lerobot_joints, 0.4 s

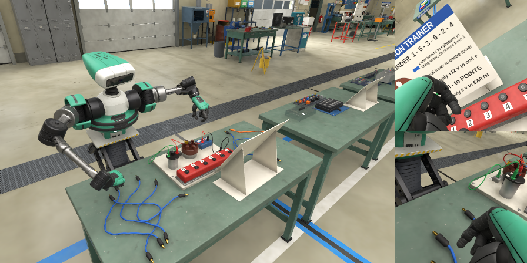R joints 112 35 -127 63 -25 98 89, 475 -218 108, -42 -8 -90, -39 92 10, 16, tips 15 25 124, 15 68 125, 6 44 74, -10 40 66, -21 39 59. L joints 119 83 -82 121 80 -86 46, 465 327 291, 0 -1 -100, -99 -15 0, 10, tips 18 -29 107, 17 -65 108, 6 -43 74, -10 -41 66, -21 -39 60. Torso joints 212. Base. Camera 1425 -497 917, -67 57 -48, 63 77 4
{"right_j1.pos": 112.5, "right_j2.pos": 35.3, "right_j3.pos": -126.6, "right_j4.pos": 62.5, "right_j5.pos": -25.2, "right_j6.pos": 97.6, "right_j7.pos": 89.2, "right_grip.pos": 16, "right_thumb_x.pos": 14.7, "right_thumb_y.pos": 25.3, "right_thumb_z.pos": 124.3, "right_index_x.pos": 15.1, "right_index_y.pos": 67.9, "right_index_z.pos": 125.1, "right_middle_x.pos": 6.5, "right_middle_y.pos": 43.7, "right_middle_z.pos": 74.0, "right_ring_x.pos": -9.9, "right_ring_y.pos": 40.1, "right_ring_z.pos": 65.9, "right_little_x.pos": -21.3, "right_little_y.pos": 39.0, "right_little_z.pos": 59.5, "left_j1.pos": 119.1, "left_j2.pos": 83.0, "left_j3.pos": -81.6, "left_j4.pos": 121.2, "left_j5.pos": 80.1, "left_j6.pos": -86.5, "left_j7.pos": 45.7, "left_grip.pos": 11, "left_thumb_x.pos": 17.7, "left_thumb_y.pos": -28.9, "left_thumb_z.pos": 106.7, "left_index_x.pos": 17.4, "left_index_y.pos": -65.1, "left_index_z.pos": 107.9, "left_middle_x.pos": 6.5, "left_middle_y.pos": -43.5, "left_middle_z.pos": 74.0, "left_ring_x.pos": -9.9, "left_ring_y.pos": -40.6, "left_ring_z.pos": 66.3, "left_little_x.pos": -21.4, "left_little_y.pos": -39.2, "left_little_z.pos": 59.7, "t1.pos": 211.8, "forward.pos": 0.0, "left.pos": 0.0, "turn_left.pos": 0.0}

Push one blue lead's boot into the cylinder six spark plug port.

{"right_j1.pos": 103.4, "right_j2.pos": 30.1, "right_j3.pos": -125.2, "right_j4.pos": 51.3, "right_j5.pos": -22.5, "right_j6.pos": 98.9, "right_j7.pos": 104.0, "right_grip.pos": 16, "right_thumb_x.pos": 14.7, "right_thumb_y.pos": 25.0, "right_thumb_z.pos": 124.7, "right_index_x.pos": 15.2, "right_index_y.pos": 68.7, "right_index_z.pos": 125.4, "right_middle_x.pos": 6.4, "right_middle_y.pos": 43.7, "right_middle_z.pos": 74.0, "right_ring_x.pos": -9.9, "right_ring_y.pos": 40.1, "right_ring_z.pos": 65.4, "right_little_x.pos": -21.1, "right_little_y.pos": 39.4, "right_little_z.pos": 59.3, "left_j1.pos": 119.0, "left_j2.pos": 83.0, "left_j3.pos": -81.7, "left_j4.pos": 121.2, "left_j5.pos": 80.1, "left_j6.pos": -86.4, "left_j7.pos": 45.7, "left_grip.pos": 11, "left_thumb_x.pos": 17.7, "left_thumb_y.pos": -28.9, "left_thumb_z.pos": 106.7, "left_index_x.pos": 17.4, "left_index_y.pos": -64.8, "left_index_z.pos": 107.8, "left_middle_x.pos": 5.7, "left_middle_y.pos": -43.6, "left_middle_z.pos": 74.4, "left_ring_x.pos": -9.9, "left_ring_y.pos": -40.6, "left_ring_z.pos": 66.5, "left_little_x.pos": -21.2, "left_little_y.pos": -39.2, "left_little_z.pos": 59.7, "t1.pos": 212.1, "forward.pos": 0.0, "left.pos": -0.1, "turn_left.pos": 0.0}
